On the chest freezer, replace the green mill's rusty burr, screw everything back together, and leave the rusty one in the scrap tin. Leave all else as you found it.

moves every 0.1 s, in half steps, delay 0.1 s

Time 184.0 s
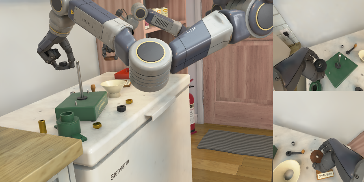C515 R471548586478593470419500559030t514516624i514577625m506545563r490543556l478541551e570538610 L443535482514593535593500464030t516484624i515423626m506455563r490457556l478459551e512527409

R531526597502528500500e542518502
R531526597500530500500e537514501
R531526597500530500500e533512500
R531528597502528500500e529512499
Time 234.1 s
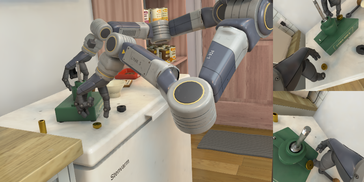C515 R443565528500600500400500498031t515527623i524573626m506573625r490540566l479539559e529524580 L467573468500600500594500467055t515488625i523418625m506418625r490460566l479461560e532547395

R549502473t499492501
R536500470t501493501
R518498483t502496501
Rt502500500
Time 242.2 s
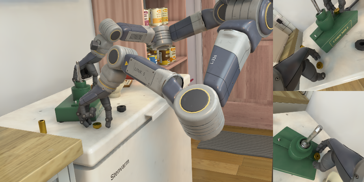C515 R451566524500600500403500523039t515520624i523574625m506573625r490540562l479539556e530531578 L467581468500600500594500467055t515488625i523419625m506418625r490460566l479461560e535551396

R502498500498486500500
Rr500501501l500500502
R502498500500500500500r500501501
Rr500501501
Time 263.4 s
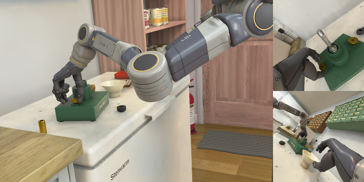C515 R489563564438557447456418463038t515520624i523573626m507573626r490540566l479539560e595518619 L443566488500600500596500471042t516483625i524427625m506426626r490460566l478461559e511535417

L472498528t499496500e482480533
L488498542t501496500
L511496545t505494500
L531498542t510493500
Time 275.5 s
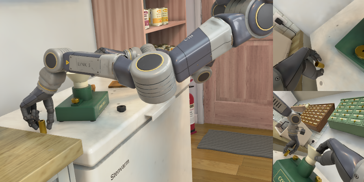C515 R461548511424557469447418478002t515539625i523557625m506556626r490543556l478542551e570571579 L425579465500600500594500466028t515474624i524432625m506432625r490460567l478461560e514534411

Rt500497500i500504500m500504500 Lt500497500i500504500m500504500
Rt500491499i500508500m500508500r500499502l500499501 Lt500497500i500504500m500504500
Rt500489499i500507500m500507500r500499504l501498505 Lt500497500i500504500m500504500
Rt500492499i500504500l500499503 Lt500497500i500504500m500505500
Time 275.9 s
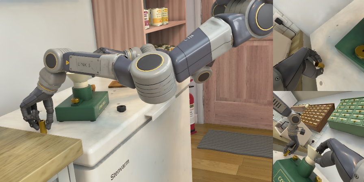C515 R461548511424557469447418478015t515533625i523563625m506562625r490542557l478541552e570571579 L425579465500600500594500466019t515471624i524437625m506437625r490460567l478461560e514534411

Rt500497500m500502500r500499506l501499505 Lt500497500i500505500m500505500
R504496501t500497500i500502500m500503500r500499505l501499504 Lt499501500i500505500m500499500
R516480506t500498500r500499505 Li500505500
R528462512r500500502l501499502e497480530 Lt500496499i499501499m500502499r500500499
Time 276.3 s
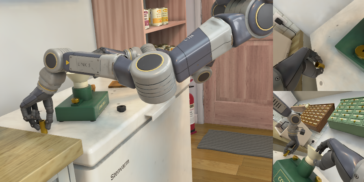C515 R461548512424557469447418478025t515527624i523567625m506567625r490541564l479540558e570571579 L425579465500600500594500466015t515471625i524442626m507439625r490460567l478461560e514534411

R532454519r500500501e497476538 Lt501490498i499501499m500506499r500500498l500500498
R529458524500500498500r500500501l500500501e499476535 L504496501500500502500m500505499r500500497l501500497
R515476525502504491500 L504478501t501493498r500500497
R497492530504508483500 L503456503i499503499r500500497l501499497
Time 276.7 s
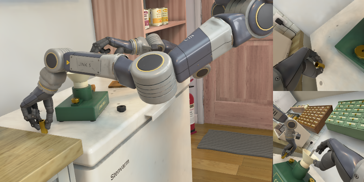C515 R467539516425558469446419478027t515526624i523568625m506568626r490540566l479539559e570567585 L425578465500600500594500466013t515469624i524441625m507440626r490460564l479461558e514534411

R482506542504510474500 L510430514t501492498i499504499m499505498r500500497e485462500
R472514554505514470500 L518410531r500500497l500500498
R472520561504516468500 L525404541r500500497l500500498
R472524561506516467500 L531406548500502500500t500491498m500506498l500500498
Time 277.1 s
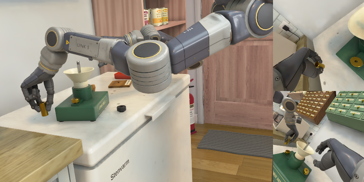C515 R463542526436573478429432482027t515526624i523568625m506568626r490540566l478539560e565558593 L428562469499600500594501466013t516469624i523442626m506440626r490460561l479460555e512528410

R471528559506514467500 L534410553t500490497i499505498m500506497r500499497l500499498e482454519
R471530557506514467500 L538418561t500489497i499506498l500499498e482454525
R474532552506516467500 L542426568500502498500l500499498e482458533
R474532546504516468500 L545434573i499505498r499499499e481458540
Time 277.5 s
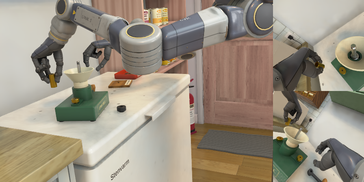C515 R457549540455588488412453488027t515526624i523568625m506568626r490540566l478539560e558547598 L435543482499600500594501465012t515468624i523442625m506441625r490459558l478459552e508518414

R476536543504514468500e465460501 L546438577500502500500
R476540545506514467500e466462496 L546442577
R476544545506516467500e465466490 L544448569r500499499l500499499
R476546543507516469500 L538460561502502500500
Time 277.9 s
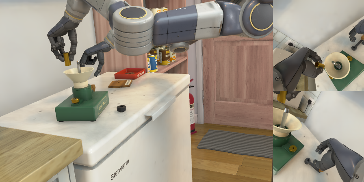C515 R452559550477597495403477497027t515526624i523568625m506568626r490540566l478539560e551539599 L445530499500600500593500464012t515468624i523442625m506441625r490459557l478459551e504509423

R479542538507514469500 L527484543
R481538532505512472500 L519508526
R487540522504508483500 L511512512
R493540514502504493500
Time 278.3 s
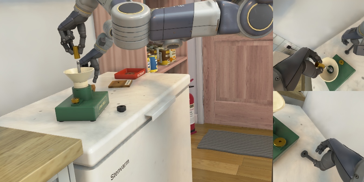C515 R448568558499600500400499507027t515526624i523568625m506568626r490540566l478539560e543533595 L450528508500600500593500463012t515468624i523442625m506441625r490458556l478458551e503506430

R500526508
hold
hold
hold
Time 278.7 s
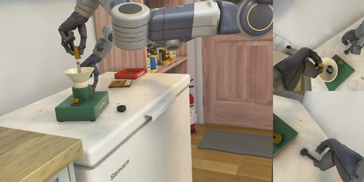C515 R447573560501600500400501508027t515526624i523568625m506568626r490540566l478539560e543535594 L450529508500600501593500463012t515468624i523442625m506441625r490458556l478458551e503507430

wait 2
R501498498 L501500498
R501498496
hold
L501498498
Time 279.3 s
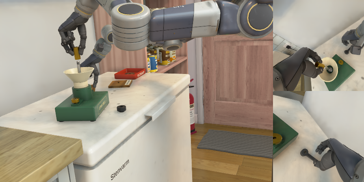C515 R447573560500600500400500508027t515526624i523568625m506568626r490540566l478539560e542535593 L450529508500600501593500463012t515468624i523442625m506441625r490458556l478458551e503507430

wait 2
L503502497
L503506497498500500500
L503508497
L502510500
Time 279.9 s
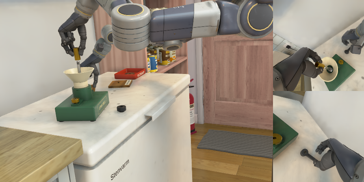C515 R447573560500600500400500508027t515526624i523568625m506568626r490540566l478539560e542535593 L450529507500600500593500463012t515468624i523442625m506441625r490458556l478458551e503507429

L502510500
L502510500
L501508498
hold
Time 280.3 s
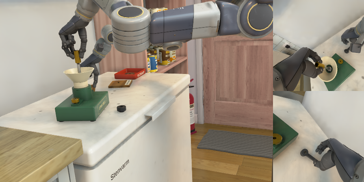C515 R447573560500600500400500508027t515526624i523568625m506568626r490540566l478539560e542535593 L450532507500600500593500463012t515468624i523442625m506441625r490458556l478458551e503509429

hold
R504500499 L504502499
R505516497500506500500 L504522499
R505532497498510500500 L502544500
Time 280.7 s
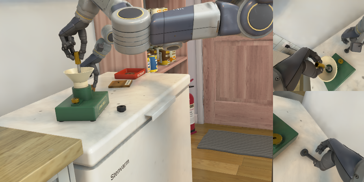C515 R447573560500600500400500508027t515526624i523568625m506568626r490540566l478539560e542535593 L450533507500600500593500463012t515468624i523442625m506441625r490458556l478458551e503509429

R505536497e503514495 L502558500
R504532499e503510497 L504558499
R502520500e501508496 L504544499
Re497502497 L502524500
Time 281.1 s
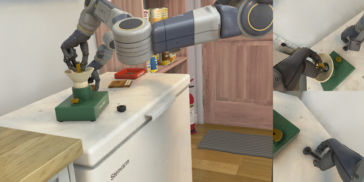C515 R448581559500600499401500512027t515526624i523568625m506568626r490540566l478539560e544538593 L450545507500600500593500463012t515468624i523442625m506441625r490458556l478458551e504516428

L501510498
hold
Lt500489497i500504499m500506497r500499500
R502498500
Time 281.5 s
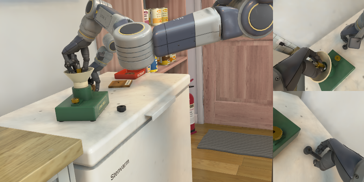C515 R448582559500600499401500512027t515526624i523568625m506568626r490540566l478539560e544538593 L450548507500600500593500463012t515468624i523442625m506441625r490458556l478458551e504518427

Rt500503500i501496500m500495500 Lt500492498i500503499m500505498
R502500500t500504500 Lt500497500i499501500m500502500
R502500500502502501500t500504500i500495500m500494500 L504502499t500501500i499499500m500499500r500501500
R502500500t500504500i500495500m500494500 Lt500502500i499498500m500498500
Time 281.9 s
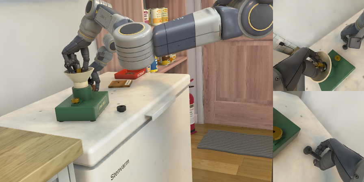C515 R448582559500600499401500512022t515528624i524565625m506564626r490540566l478539560e544538593 L450548507500600500593500463013t515469624i524442625m506440625r490457556l478458551e504518427

Rt500503500i500495500m500494500 Lt500503500i500497500m500497500
Rt500503500i500495500m500494499 Lt500504500i500496500m500496500
Rt500503500i500495500m500500499 Lt500507500i500489500m500490500r500501504l500502504
R502498500t500499500i500495500 Lt500505500m500492500l500501503
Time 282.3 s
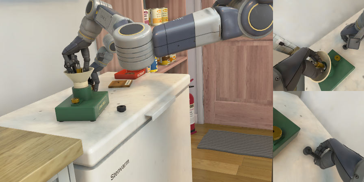C515 R448582559500600500401500513013t515531624i524560625m506559626r490540566l478539560e544538593 L450548507500600500593500463018t515471624i523439625m506438625r490458556l478458551e504518427

Rt500501500i500498500m500499500 Li500494500r500501507l501502505
Rt501510497i499496498m500494498r500500499l500500499 Ll501501502
Rt502520493i498492496m499490496r500500497l501500497 L502494500t500503500i500497500m500497500r500501504l500500502
Rt503526490i497489495m499488494 L502472500t500507500i500493500m500493500r500500502l500500502
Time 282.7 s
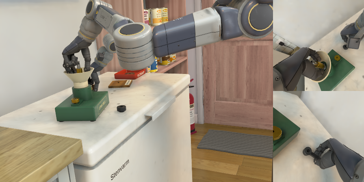C515 R448582559500600500401500513010t515532624i524556626m506557625r490540566l478539560e544538593 L450548507500600500593500463032t515477624i523430625m506429625r490460563l479460556e504518427

Rr500500497l501501497 L501446498r500500502e495466505
Rr500500497l501500497 L503428497500502500500e494458510
R502494500l501500498 L508422498500504500500l500500502e496460509
R502478500r500500497l500500498 L526434498500508500500e498466500
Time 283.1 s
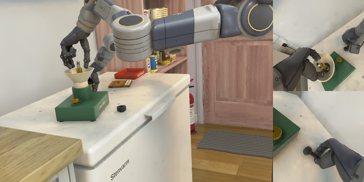C515 R448582559500600500401500513008t515534624i523556625m506556625r490540562l479540556e544538593 L450538507500600500593500463045t515483624i523423625m506423625r490460565l478460557e503512428

R503456495 L550452494500514500500
R503426487r500501497l500500498 L575472487500516500500
R504404476502500500500 L593492483500518500500l501501501
R505396470r500501498l500501498e469444493 L603512482500520498500e510522458
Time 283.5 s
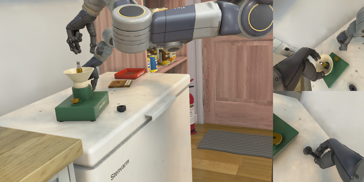C515 R448574559500600500401500513008t515534624i523557625m506556625r490540559l479540553e542535593 L460528506499600500589500454046t515484624i523423625m506422625r490460566l478460559e504508425

R505398464502500500500e468440489 L601528483500520498500e512528458
R504402460502500500500e467442482 L581558488500522498500e515548461
R506406449504500499500t502523491r500501499l500501499e465446474 L556586492500524498500e521566462
R507414436e462448464 L530602495501524498500e526574471
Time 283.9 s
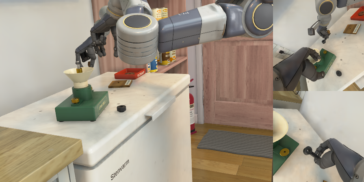C515 R448552551500600502401500513008t515534624i523557625m506556625r490541557l478541552e536523591 L480534503499600500581500441046t515484624i523423625m506422625r490460566l479461560e507515416

R508424426504500499500e462450456 L514608497502522500500e530574472
R510436415r499501499e462456448 L506610499500520500500e532570478
R511444411502500500500e465460441 L504604499500518500500e531562484
R511454419e469466442 L504586499500512500500e528552487
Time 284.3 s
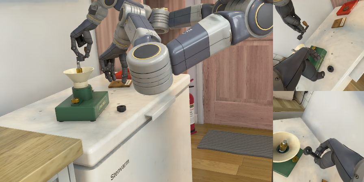C515 R450535535501600504401500513008t515534624i523556625m506556625r490542556l478541551e528512582 L484558502500600500570500428046t515484624i523423625m506422625r490460566l479461560e513531409

R510466432502500500500e477472448 L504564499500506500500e519536493
R506490449e484490461 L504534501
R504512468e490506478
R503512487e496506493
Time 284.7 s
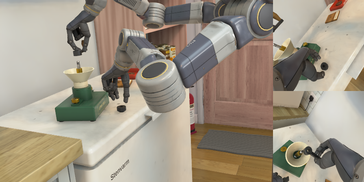C515 R451529520501600506401500513008t515534624i523556625m506556625r490543556l478541551e523507571 L484573502501600500565500424046t515484624i523423625m506422625r490460566l479461560e517539408

R504504499
hold
hold
hold
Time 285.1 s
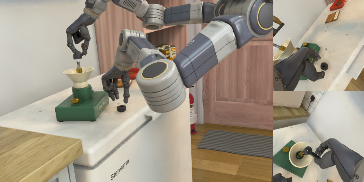C515 R451531518501600506401500513008t515534624i523556625m506556625r490543556l478541551e522508570 L484573502500600500565500424046t515484624i523423625m506422625r490460566l479461560e517538407

R502496500
hold
L500498502
hold
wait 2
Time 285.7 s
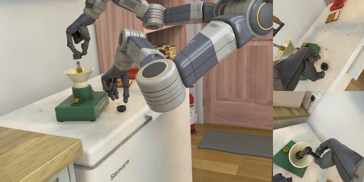C515 R451531518501600506401500513008t515534624i523556625m506556625r490543556l478541551e522508570 L484572503500600500565500424046t515484624i523423625m506422625r490460566l479461560e517538408

R504500501502500501500
R504504501
R502506500
R500504500
hold
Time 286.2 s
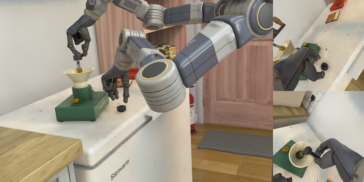C515 R451533518501600507401500513008t515534624i523556625m506556625r490543556l478541551e522508570 L484572503500600500565500424046t515484624i523423625m506422625r490460566l479461560e517538408

R504498499
R506498499
R506500500
R505500503
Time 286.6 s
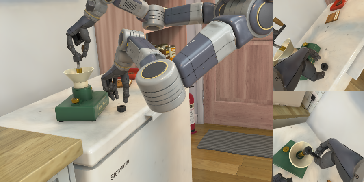C515 R451533518501600507401500513008t515534624i523556625m506556625r490543556l478541551e522509570 L484572503500600500565500424046t515484624i523423625m506422625r490460566l479461560e517538408

R501500504
hold
R500498500
R501498498
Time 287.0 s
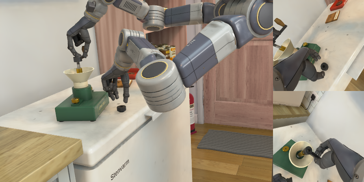C515 R451534518501600507401500513008t515534624i523556625m506556625r490543556l478541551e522509571 L484572503500600500565500424046t515484624i523423625m506422625r490460566l479461560e517538408

R503500497
R506500499
R506498500
R504498501
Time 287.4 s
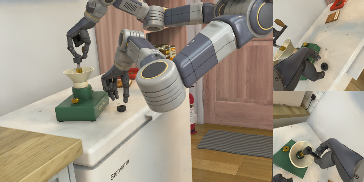C515 R451534518501600507401500513008t515534624i523557625m506556625r490543556l478541551e522509571 L484572503500600500565500424046t515484624i523423625m506422625r490460566l479461560e517538408

R502500501
hold
hold
hold
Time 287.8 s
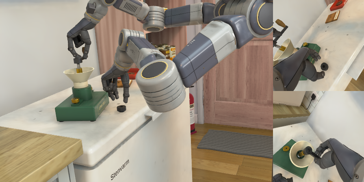C515 R451535518501600507401500513008t515534624i523557625m506556625r490543556l478541551e522510571 L484572503500600500565500424046t515484624i523423625m506422625r490460566l479461560e517538408

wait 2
R504496501
R505496503
hold
R502496501
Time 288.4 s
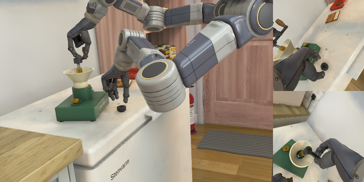C515 R451535518501600507401500513008t515534624i523557625m506556625r490543556l478541551e523510571 L484572503500600500565500424046t515484624i523423625m506422625r490460566l479461560e517538408

hold
R502498501 L504502501
R502508501502500501500 L505518503
R504518499504500501500t501523491m499488494 L505534503
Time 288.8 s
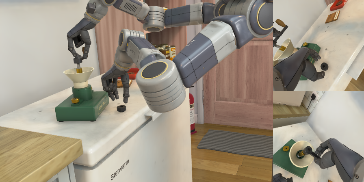C515 R451535518501600507401500513008t515534624i523557625m506556625r490543556l478541551e523510571 L484573503500600500565500424046t515484624i523423625m506422625r490460566l479461560e517539408

R504520499504500499500 L502538501
R502514501 L502534500
R502506501 L502520501
hold
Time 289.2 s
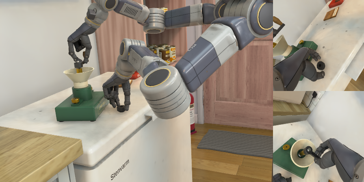C515 R451539518501600509401500513008t515534624i523557625m506556625r490543556l478541551e523512571 L484580503501600500565500424046t515484624i523423625m506422625r490460566l479461560e520543408

hold
hold
R502498501t500512496i499494498m500494497 L504498499500500502500t500495500i500505500m500505500
Rt499500500i500499500m500499500 L504500499
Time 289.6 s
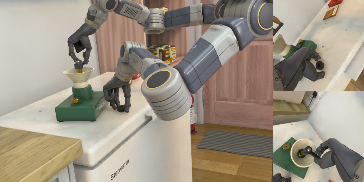C515 R451540518501600509401500513008t515534624i523557625m506556625r490543556l478541551e523512571 L484581503501600500565500424046t515484624i523423625m506422625r490460566l479461560e520543408

Rt500499500i500502500m500501500 Lt500495500i500505500m500505500
Rt500498500i500503500m500503500 Lt500496500i500505500m500505500
Rt500497500i500504500m500504500 Lt500496500i500505500m500505500
Rt500493500i500508500m500509500r500499502l500499501 Lt500496500i500505500m500505500
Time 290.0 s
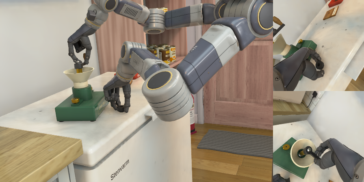C515 R451540518501600509401500513012t515532624i523558625m506558625r490543556l478541551e523512571 L485582503500600500565500424036t515479625i523428625m506428625r490460566l479461560e520544408

Rt500495500i500508500m500508500r501497503l501497503 Lt500495500i500505500m500505500
Rm500506500r500498506l501498505 Lt500500499i500505500m500502500
Rr500499504 Lt500496499i500501499
Rr500500503 Lt501490498i500503499m500503499r500500498l500499498
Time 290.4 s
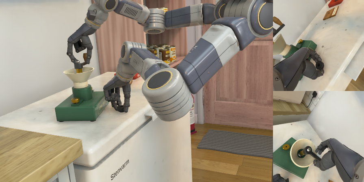C515 R451540518501600509401500513026t514526624i523567625m506567625r490540559l479539554e523512571 L485582503500600500565500424028t515476625i524434626m506433626r490460566l479461560e520544408

R504486501r500500502l500501503 Lt502484496i499504498m500505497r500500497l501500497
R504460501r500500502l500500504 Lt501485496i499506498m500506497l501500497
R505444505r500500502l500500502e497466497 L502488500i499508498m500507497r500500497l501500497
R509442512r500500502l500500501e501464504 L502468500t501487497r500500497e494494501
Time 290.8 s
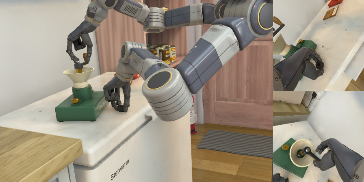C515 R451536519501600509401500513027t514526624i523568625m506568625r490540563l478539558e522510570 L485582503500600500565500424026t515474624i524433625m506433625r490460563l479461557e520544408

R518448532r500500502l501500501 L497442495500496500500l500500498e481470499
R533454558r500500502 L488422486500490500500r500500497l500500498e474452496
R544464578 L483408480500484500500e476448496
R549482589 L480400476500482500500t501486497r500499497l500499498e478448501
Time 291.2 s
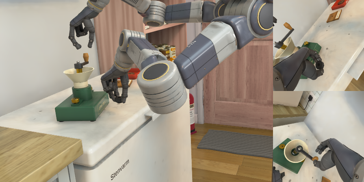C515 R455524525501600509401500513027t514526624i523568625m506568625r490540565l479539560e525504576 L483570501500600500568501427026t515474624i524434625m507433625r490460560l479461554e517538407

R548510583 L475398475500480500500e478444501
R540542568 L471400476500478500500e477442508
R529570550 L464404486500476500500r499499499l500499499e474438519
R519590536 L449412501500476500500e471434532
